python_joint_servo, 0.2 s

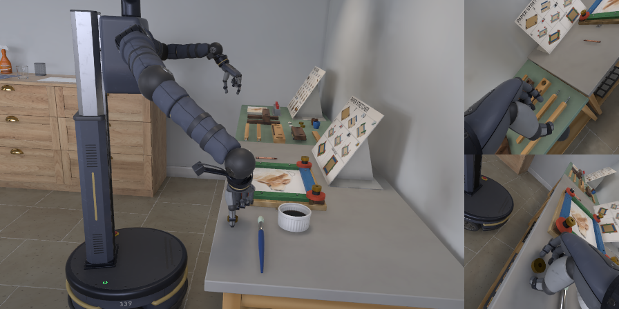R joints 34 75 -69 41 142 -79 -129, 333 -627 15, 0 0 -100, 26 96 0, 28, tips 15 17 124, 15 76 126, 6 44 74, -10 40 66, -21 39 59. L joints 53 72 -53 111 81 -58 0, 513 302 224, 1 0 -100, -82 57 0, 28, tips 15 -17 125, 15 -77 126, 6 -43 74, -10 -40 66, -21 -39 60. Torso joints 690. Base. Camera 120 -1543 501, 20 93 -31, 98 -20 4
right.servo_j([0.586, 1.311, -1.206, 0.721, 2.482, -1.376, -2.256])
right.gripper.move(0.028)
right.move_thumb(0.015, 0.017, 0.124)
right.move_index(0.015, 0.076, 0.126)
right.move_middle(0.006, 0.044, 0.074)
right.move_ring(-0.010, 0.040, 0.066)
right.move_little(-0.021, 0.039, 0.059)
left.servo_j([0.931, 1.262, -0.917, 1.941, 1.406, -1.019, 0.001])
left.gripper.move(0.028)
left.move_thumb(0.015, -0.017, 0.125)
left.move_index(0.015, -0.077, 0.126)
left.move_middle(0.006, -0.043, 0.074)
left.move_ring(-0.010, -0.040, 0.066)
left.move_little(-0.021, -0.039, 0.060)
torso.move(0.690)
base.move(0.000, 0.000, 0.000)

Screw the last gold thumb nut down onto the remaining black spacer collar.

right.servo_j([0.587, 1.310, -1.206, 0.722, 2.479, -1.374, -2.256])
right.gripper.move(0.027)
right.move_thumb(0.015, 0.017, 0.125)
right.move_index(0.016, 0.076, 0.126)
left.move_index(0.016, -0.077, 0.125)
left.move_little(-0.021, -0.040, 0.060)
